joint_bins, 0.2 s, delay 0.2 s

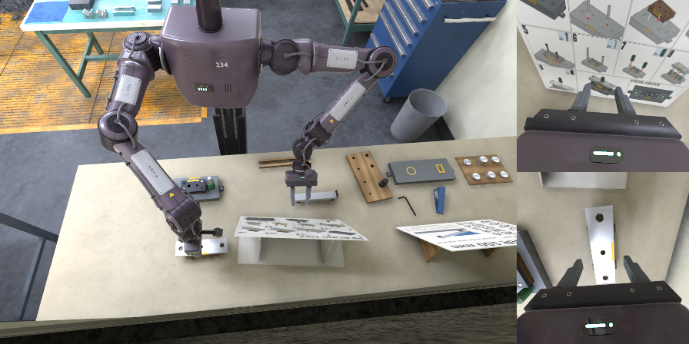R joints 88 4 -113 54 -70 12 -134, 582 -46 970, 0 0 -100, 99 11 0, 76. L joints 45 93 -89 133 -6 -43 -83, 421 322 1000, 67 5 -74, 8 -100 0, 45. Torso joints 864. Base. Camera 797 159 1922, -48 0 -88, -3 100 2

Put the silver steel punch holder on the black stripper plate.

127 127 127 127 129 128 128 177 127 128 127 127 130 128 127 104 129 128 128 128
